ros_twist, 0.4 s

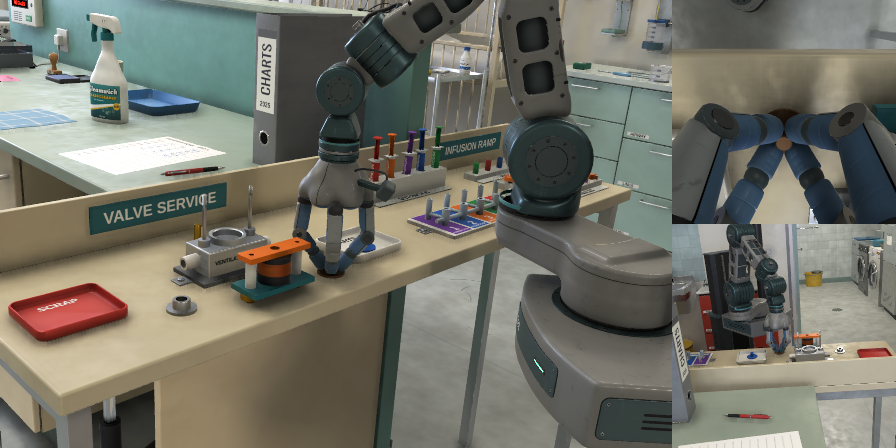R 424 -185 23, 0 0 -100, 100 1 0, 10, tips 0 -14 157, 14 0 157, 0 15 157, -15 0 157. Base. Camera 437 852 439, -1 -94 -33, -100 -1 6

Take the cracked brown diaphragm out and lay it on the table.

twist: {linear: {x: -0.001, y: 0.000, z: 0.000}, angular: {x: 0.00, y: 0.00, z: 0.00}}
gripper: {position: 0.026}
thumb: {thumb_x: 0.000, thumb_y: -0.023, thumb_z: 0.002}
index: {index_x: 0.023, index_y: 0.000, index_z: 0.002}
middle: {middle_x: 0.000, middle_y: 0.023, middle_z: 0.002}
ring: {ring_x: -0.023, ring_y: 0.000, ring_z: 0.002}
cmd_vel: {linear: {x: 0.000, y: 0.000}, angular: {z: 0.000}}
